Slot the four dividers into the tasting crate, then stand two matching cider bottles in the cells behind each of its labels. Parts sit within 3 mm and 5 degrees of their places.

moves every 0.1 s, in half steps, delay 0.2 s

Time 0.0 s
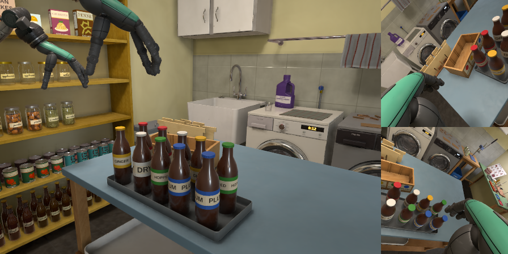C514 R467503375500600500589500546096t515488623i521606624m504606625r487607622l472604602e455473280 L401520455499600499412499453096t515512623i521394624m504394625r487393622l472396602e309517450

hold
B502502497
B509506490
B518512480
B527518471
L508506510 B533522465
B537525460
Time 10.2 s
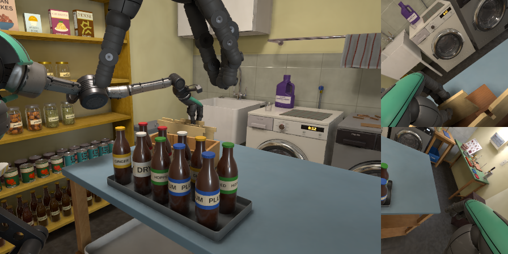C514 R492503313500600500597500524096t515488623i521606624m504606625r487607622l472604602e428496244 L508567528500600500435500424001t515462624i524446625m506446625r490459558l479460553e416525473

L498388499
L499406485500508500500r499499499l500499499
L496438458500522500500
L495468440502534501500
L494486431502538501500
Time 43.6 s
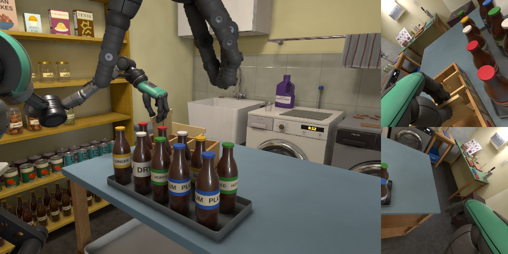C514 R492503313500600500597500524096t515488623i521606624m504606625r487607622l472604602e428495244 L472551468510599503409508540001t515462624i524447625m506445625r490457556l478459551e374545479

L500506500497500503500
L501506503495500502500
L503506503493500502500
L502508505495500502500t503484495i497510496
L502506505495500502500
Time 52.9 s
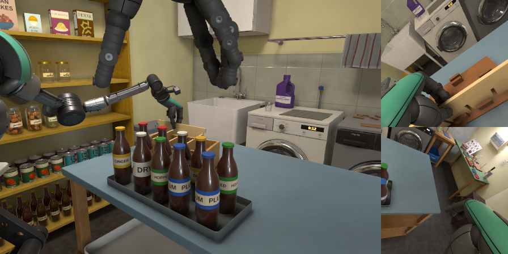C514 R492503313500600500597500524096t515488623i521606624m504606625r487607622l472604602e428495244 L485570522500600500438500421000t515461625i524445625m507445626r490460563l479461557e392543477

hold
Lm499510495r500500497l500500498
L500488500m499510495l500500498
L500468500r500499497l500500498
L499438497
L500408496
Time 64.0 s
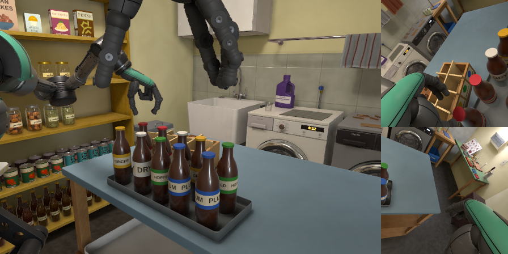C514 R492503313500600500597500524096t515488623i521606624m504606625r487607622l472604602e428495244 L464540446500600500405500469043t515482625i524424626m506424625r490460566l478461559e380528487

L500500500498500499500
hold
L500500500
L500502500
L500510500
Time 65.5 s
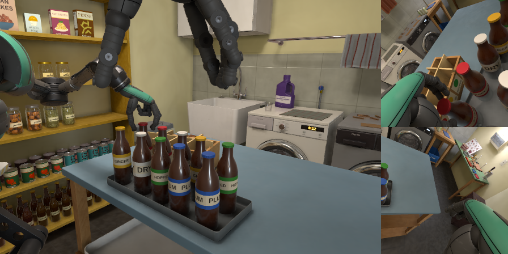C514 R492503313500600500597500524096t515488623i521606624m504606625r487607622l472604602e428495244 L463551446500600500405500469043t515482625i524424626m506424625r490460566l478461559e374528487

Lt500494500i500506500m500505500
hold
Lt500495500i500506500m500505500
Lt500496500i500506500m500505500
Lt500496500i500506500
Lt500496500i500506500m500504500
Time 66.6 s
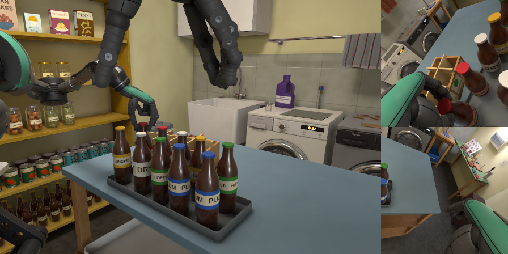C514 R492503313500600500597500524096t515488623i521606624m504606625r487607622l472604602e428495244 L463551446500600500405500469021t515474625i524439626m506437625r490460566l478461559e374528487

Lm500505500
Lt500494499i499502500m500501499
Lt501486497i499505499m500503498r500499498l501499498
Lt501480495i498508498m500506497r500500497
Lt501484496m500507497l501499497
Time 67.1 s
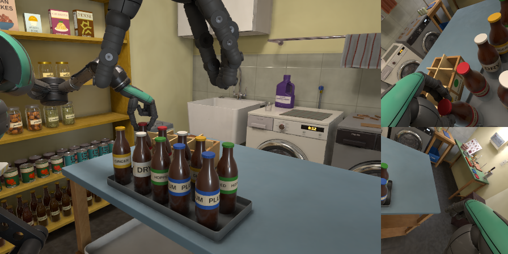C514 R492503313500600500597500524096t515488623i521606624m504606625r487607622l472604602e428495244 L464551446500600500405500469019t515474624i524439625m506440625r490460566l478461559e374528487

Lt500488497i499507497m500506497r500500497
Lr500500497l500500498
Li499507498r500500497l500500498
Lr500500497l500500498
L500496500
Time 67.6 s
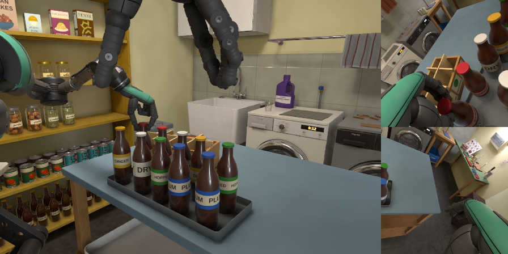C514 R492503313500600500597500524096t515488623i521606624m504606625r487607622l472604602e428495244 L463551446500600500405500469017t515472624i524439625m506440625r490460562l479460556e374528487

L500480500r500499497l500499498
L500456500
L499422502t501486496i499508497m500507497r500499498l500499498
L500396504t501484496r500499498l500499498
L503386514501502498500t502482495i498509497m499508497
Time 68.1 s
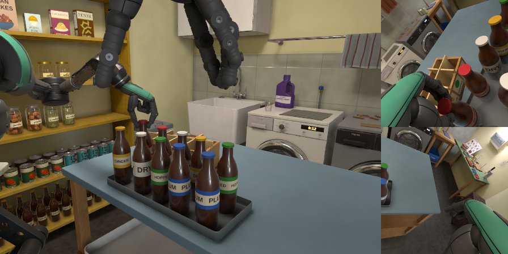C514 R493503313500600500597500524096t515488623i521606624m504606625r487607622l472604602e428495244 L464546446500600500405500469018t515472624i524439626m506440625r490459558l478459553e378528487

L506390530500504500500r499499499e536462507
L509406555500508500500i498509497m499509496r499499499e508448514
L514424578500510500500t502483495e491458512
L518452594500510500500e479476509
L522474602501510498500
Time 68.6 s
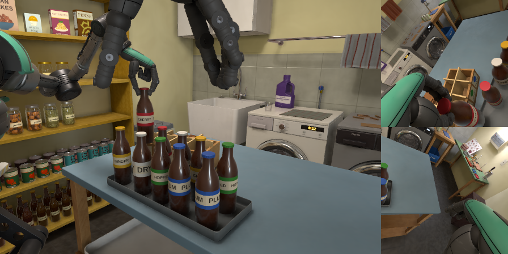C514 R493503313500600500597500524096t515488623i521606624m504606625r487607622l472604602e428496244 L466518457500600500403500474017t515471624i524439625m506440625r490458556l478458551e384519489

L521490598503510499500
L519494586503510499500
L516496572500510500500
L511496557500508500500
L507496543
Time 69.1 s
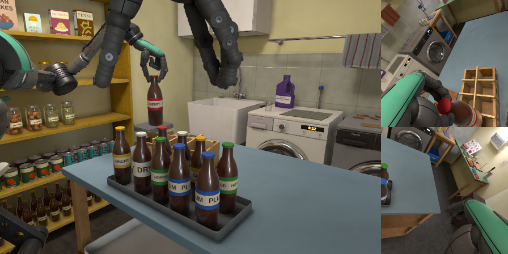C514 R493503313500600500597500524096t515488623i521606624m504606625r487607622l472604602e428496244 L471516480499600500401499483017t515471624i524439625m506440625r490458556l478458551e380517490

L505498532503502499500
L504504518
L503510510500502500500
hold
hold
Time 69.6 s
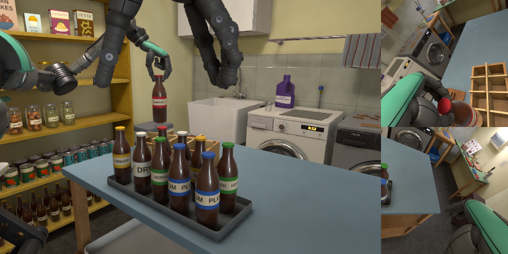C514 R492503313500600500597500524096t515488623i521606624m504606625r487607622l472604602e428495244 L473517488500600500401500486017t515471624i524439625m506440625r490458556l478458551e380517490

hold
hold
hold
L498504499
L500510500
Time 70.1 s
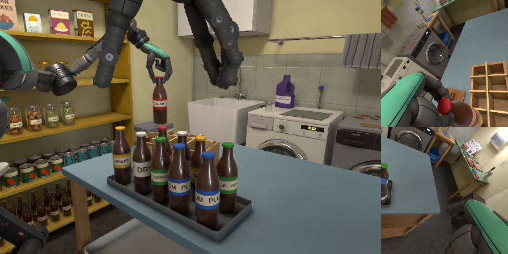C514 R492503313500600500597500524096t515488623i521606624m504606625r487607622l472604602e428495244 L473517488500600500401500487017t515471624i524439625m506440625r490458556l478458551e380517490

L501514498
L501514498
L501514498
L500512500
L500514500
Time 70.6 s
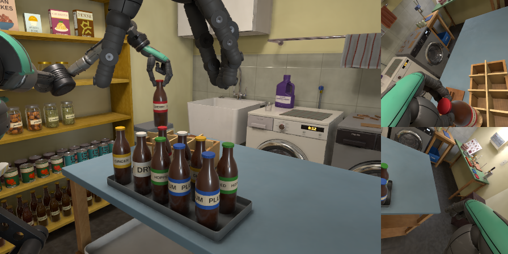C514 R492503313500600500597500524096t515488623i521606624m504606625r487607622l472604602e428495244 L473522488500600500401500487017t515471624i524439625m506440625r490458556l478458551e378517490

L500516500
L501522498
L498532499
L498552499
L499568497i498510496r500499500
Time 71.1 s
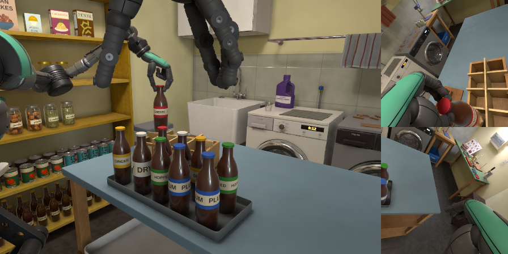C514 R493503313500600500597500524096t515488623i521606624m504606625r487607622l472604602e428495244 L473528488500600500401500486017t515471624i524439625m506440625r490458556l478458551e375518490

L501574498
L500568500
L500550500
L498534499
L498518499
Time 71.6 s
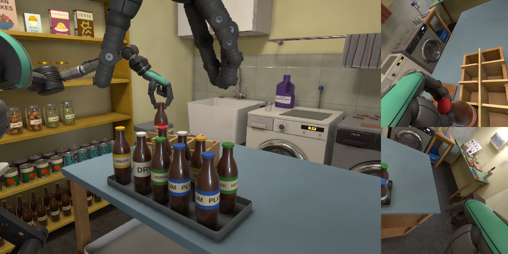C514 R492503313500600500597500524096t515488623i521606624m504606625r487607622l472604602e428496244 L473545488500600500401499487017t515471624i524439625m506440625r490457556l478458551e368518490

L498508499
L501502498
L501502498
hold
L498498499
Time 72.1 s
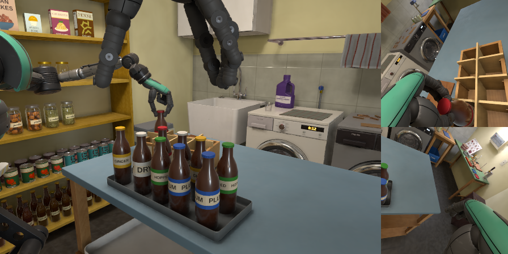C514 R492503313500600500597500524096t515488623i521606624m504606625r487607622l472604602e428495244 L473550488500600500401500487017t515471624i524439625m506440625r490457556l478458551e367518490

hold
hold
hold
hold
L498494499
L498490499
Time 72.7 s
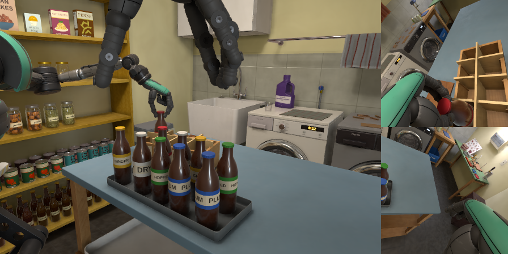C514 R492503313500600500597500524096t515488623i521606624m504606625r487607622l472604602e428495244 L473550488500600500401500486017t515471624i524439625m506440625r490457556l478458551e367518490

hold
L498494499
L496498499501500503500
L496498499
L496500499
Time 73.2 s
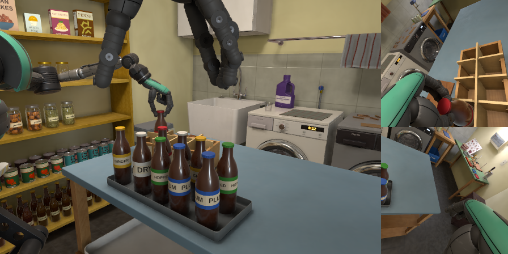C514 R492503313500600500597500524096t515488623i521606624m504606625r487607622l472604602e428495244 L473549488499600500401499486017t515471624i524439625m506440625r490457556l478458551e367518490

L498500499
L498500499
hold
hold
hold
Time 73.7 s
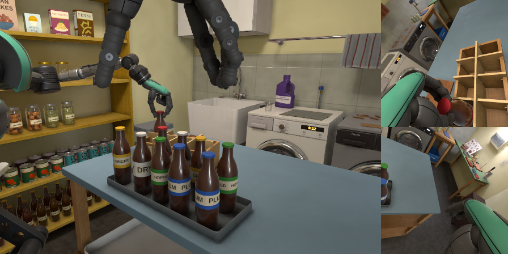C514 R492503313500600500597500524096t515488623i521606624m504606625r487607622l472604602e428495244 L473550488499600500401499486017t515471624i524439625m506440625r490457556l478458551e366518490

Lt497511500i500496500m501496500
Lt497512500i499496500
Lt497514500m501496499
L498502499t498512499i498496499m501496499
Lt499503499i499496499m500496499
Lt500498500i500496500m500496499
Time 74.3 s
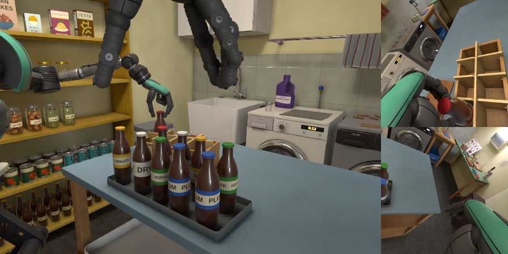C514 R492503313500600500597500524096t515488623i521606624m504606625r487607622l472604602e428495244 L473550488499600500401499486033t512483624i523435625m507435625r490457556l478458551e366518490

Li503496500m499495500
Li501494501m499494501
Li500493500m498493501
Lt500499500i498494501m498494501
hold
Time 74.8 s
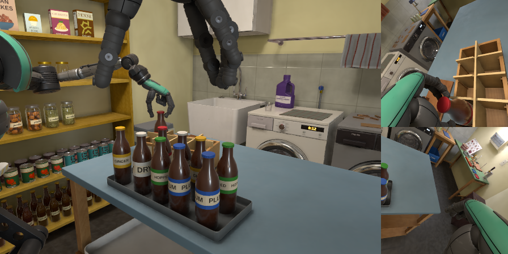C514 R492503313500600500597500524096t515488623i521606624m504606625r487607622l472604602e428495244 L472550488499600500401499486040t512483624i524428625m506428624r490457556l478458551e366517490

Li498499501
L501496498t503500500i501501500m502500500r500502507l501502506
L503482493
L506466483
L518456458
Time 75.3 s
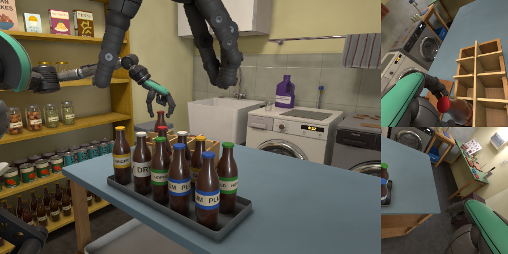C514 R492503313500600500597500524096t515488623i521606624m504606625r487607622l472604602e428495244 L472550488499600500401499486044t513482624i522424626m505423625r490458559l479460554e367518490

L530456432r500500502l500500502
L537466413r500500502
L540476404r500500502
L543486401l500500501
L543490401r500501501
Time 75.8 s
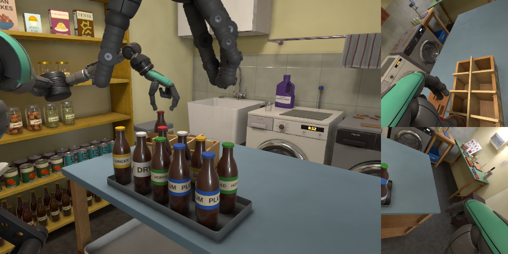C514 R492503313500600500597500524096t515488623i521606624m504606625r487607622l472604602e428495244 L479540473499600501401499486044t515482624i523424625m506424625r490459564l478460558e382526487

L541496400499500497500
L541498400
L541500400
L543500401
L543500401
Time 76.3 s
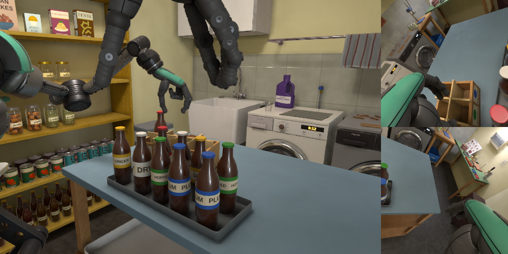C514 R492503313500600500597500524096t515488623i521606624m504606625r487607622l472604602e428495244 L490538447500600500401500486044t515482624i523424625m506424625r490460566l478460559e403532478

L541500400
L541500402
L541500402
L539500408
L534502421e544488450
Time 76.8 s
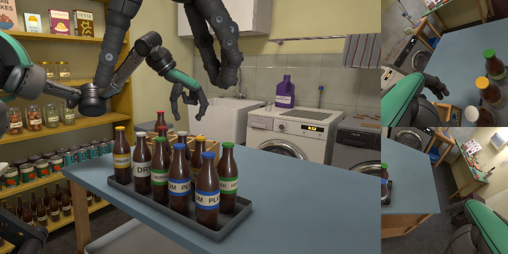C514 R492503313500600500597500524096t515488623i521606624m504606625r487607622l472604602e428495244 L501538421499600501401500486044t515482624i523424625m506424625r490460566l478460559e422532463

L523512449
L512520474
L503516493
hold
hold
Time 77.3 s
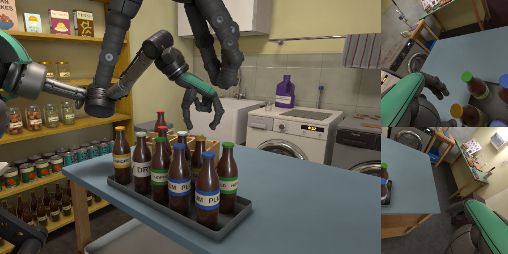C514 R492503313500600500597500524096t515488623i521606624m504606625r487607622l472604602e428495244 L508541406500600501401500486044t515482624i523424625m506424625r490460566l478460559e428532455

L500500500
L500502500
L497510501
L497520501
L497530501
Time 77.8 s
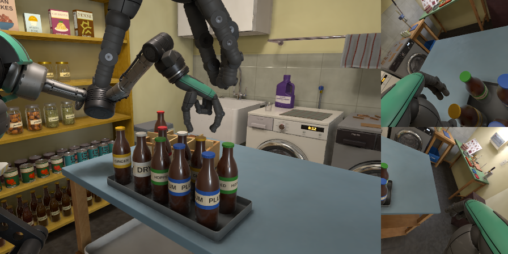C514 R492503313500600500597500524096t515488623i521606624m504606625r487607622l472604602e428495244 L508542406500600500401500487044t515482624i523424625m506424625r490460566l478460559e428532455

L499534502
L500532500
L500528500
L500518500
hold
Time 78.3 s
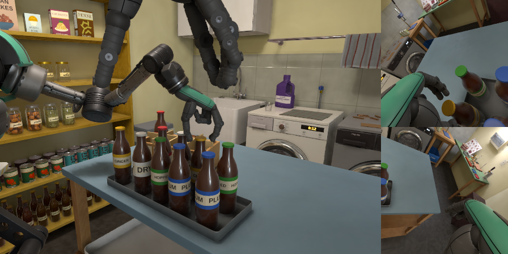C514 R492503313500600500597500524096t515488623i521606624m504606625r487607622l472604602e428495244 L507550406500600500401500487044t515482624i523424625m506424625r490460566l478460559e425536456

hold
hold
Lt500495500i500505500m500504500
hold
Li500505500m500504500
Lt500496500i500505500m500504500
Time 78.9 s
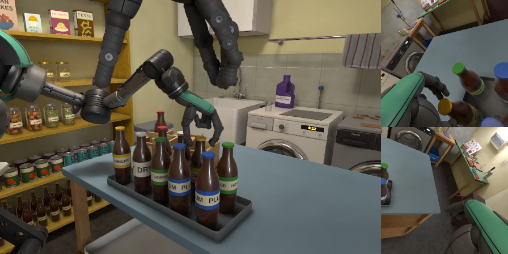C514 R492503313500600500597500524096t515488623i521606624m504606625r487607622l472604602e428495244 L507551406500600500401500487037t515479624i523428625m506426625r490460566l478460559e425536456

Lt500497500i500505500m500504500
Lt500496500i500505500m500504500
Lt500496500i500505500m500504500
Lt500496500i500505500m500504500
Lt500501500i500505500m500504500
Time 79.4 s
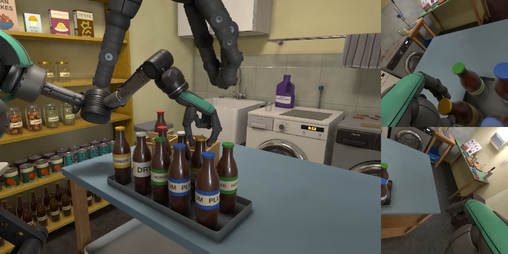C514 R492503313500600500597500524096t515488623i521606624m504606625r487607622l472604602e428495244 L507551406500600500401500487025t515474624i523436625m506433625r490460566l478460559e425536456

Li500505500m500504500
Li500501500m500504501
Lm500504501
Lm500505500
Lm500506500
Lm500506500
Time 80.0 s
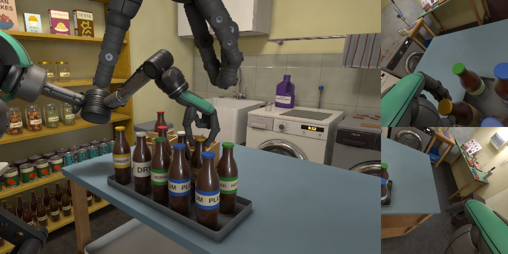C514 R492503313500600500597500524096t515488623i521606624m504606625r487607622l472604602e428495244 L508551406500600500401500487022t515476624i524438626m506439626r490460566l478460559e425536456

Lt500496499i500502499m500502499
Lt501491499i500505499m500503498r500500499l501500499
L498500499t501489498m500502497r500500497l501500497
Li499505499m500504498
Lt500489497i499506498m499505497r500500497
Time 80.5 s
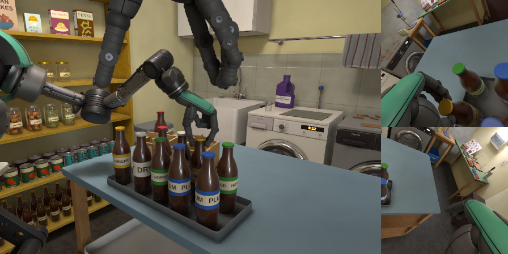C514 R492503313500600500597500524096t515488623i521606624m504606625r487607622l472604602e428495244 L507551406500600500401500487018t515474624i524439626m507442626r490460565l479460558e425536456

Lt501488497i498507497m499506497r500500497l500500498
Ll500500498
Lr500500497l500499498
L500488500i499507498r500499497l501499498
L500470500
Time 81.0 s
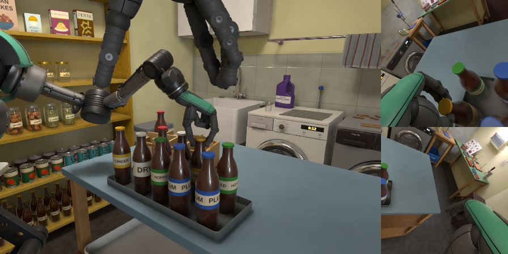C514 R492503313500600500597500524096t515488623i521606624m504606625r487607622l472604602e428495244 L507551406500600500401500487017t515473624i523439625m506442625r490460560l479460555e425536456

L500440500t501487497r500499498l500499498
L498412499t501485496i499509497m500506497r500499498l500500498
L498390499t501484495i499510497m500507497l500500498
L498384499t501483495m500508497l500499499
L498382499t502482495i498511497m500509497r499499499e533432487
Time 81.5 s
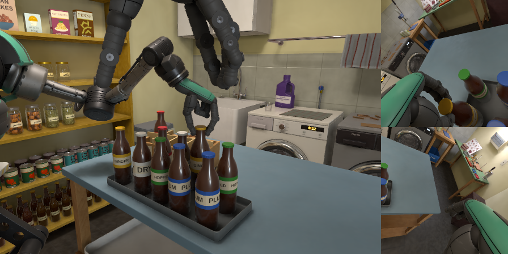C514 R493503313500600500597500524096t515488623i521606624m504606625r487607622l472604602e428495244 L507538406500600500401500487017t515473624i524439625m506442625r490459557l479459552e430530454

L498386499e528432487
L497390509e521432491
L492398522e507422511
L484416549e480424548
L476448581e458444572
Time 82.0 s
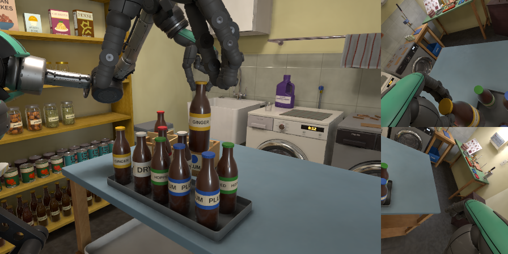C514 R493503313500600500597500524096t515488623i521606624m504606625r487607622l472604602e428495244 L507510407500600500401500487017t515473624i524440626m507443626r490458556l478458551e436512452

L470474602498500499500e445476578
L468492608
L470496608
L472498605
L470496604
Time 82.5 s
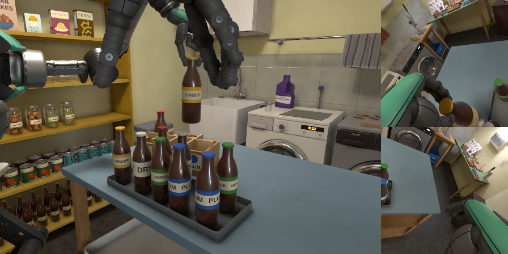C514 R492503314500600500597500524096t515488623i521606624m504606625r487607622l472604602e428496244 L501501430500600500401500487017t515473624i524440626m507443626r490458556l478458551e423506470

L468496603
L470496604
L470496604i498512496r500499499
L473498596
L477504585e452502525
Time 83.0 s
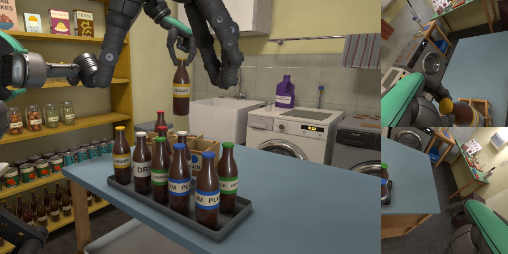C514 R492503313500600500597500524096t515488623i521606624m504606625r487607622l472604602e428496244 L494501457500600500401500487017t515473624i524440626m507443626r490458556l478458551e410508480

L480514571e456502522
L482526559
L485542546
L490554533
L495556519
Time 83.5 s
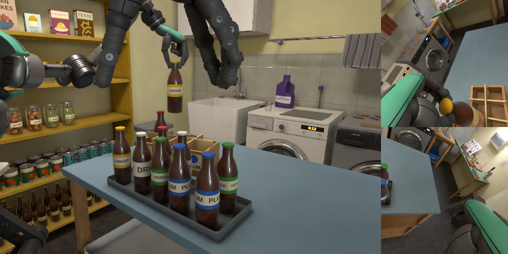C514 R492503313500600500597500524096t515488623i521606624m504606625r487607622l472604602e428495244 L488507478500600500401500487017t515473624i524440626m507443626r490457556l478458551e398511486

L497546507
L497528501
L499510497
hold
hold
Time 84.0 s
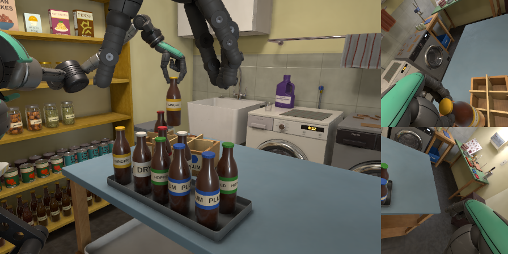C514 R493503313500600500597500524096t515488623i521606624m504606625r487607622l472604602e428495244 L487518481500600500401500487017t515473624i524440626m507443626r490457556l478458551e392514488

hold
hold
hold
Lt503481495m499507497
hold
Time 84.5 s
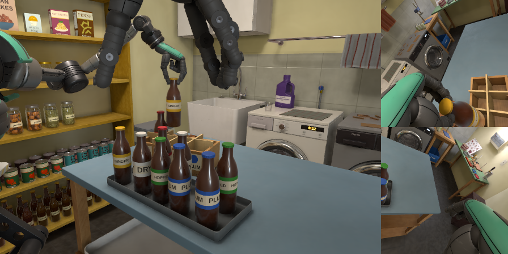C514 R493503313500600500597500524096t515488623i521606624m504606625r487607622l472604602e428495244 L487518481500600500401500487017t515473624i524440626m507443626r490457556l478458551e392514488

hold
L500502500
L500508500
L502512501
L502512501i497512495
